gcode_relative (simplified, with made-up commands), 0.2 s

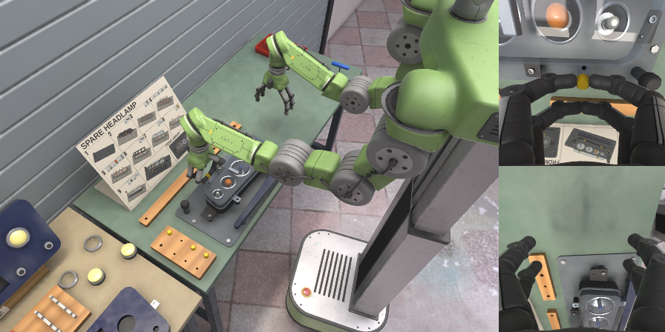R 466 -280 133, 0 1 -100, -97 25 0, 114, tips 19 -65 147, 18 65 147, -18 65 147, -18 -65 146. L 601 102 86, 0 0 -100, 20 98 0, 10, tips 19 14 130, 18 -13 131, -18 -6 129, -18 6 129. Base. Camera 215 751 1094, 20 -58 -79, -94 -33 0

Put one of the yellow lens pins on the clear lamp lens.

T1 G91 G1 X0.4 Y1.3 Z0.2 A0.0 B0.0 C0.0 S114.4
T2 G91 G1 X0.6 Y1.1 Z0.2 A0.0 B0.0 C0.0 S0.0
